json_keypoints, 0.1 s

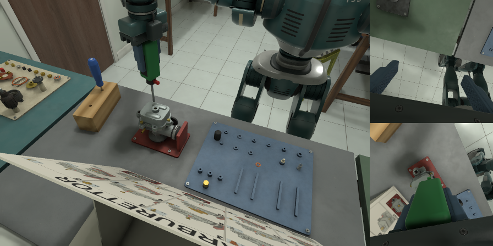R 421 -392 249, 1 0 -100, -94 33 -1, 42. L 331 366 308, 0 0 -100, 0 -100 0, 110. Base. Camera 861 -113 563, -63 -25 -73, -37 93 0
{"right": {"points": [419.5, -391.5, 369.3, 449.8, -401.7, 249.5, 391.3, -381.4, 249.0]}, "left": {"points": [331.1, 366.2, 427.5, 331.2, 301.1, 307.6, 331.0, 431.1, 307.5]}, "base": [0.0, 0.0, 0.000]}

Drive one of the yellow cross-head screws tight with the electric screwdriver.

{"right": {"points": [419.5, -391.5, 369.3, 445.0, -400.3, 249.5, 396.1, -382.8, 249.1]}, "left": {"points": [331.1, 366.2, 427.4, 331.2, 301.1, 307.5, 331.0, 431.1, 307.4]}}
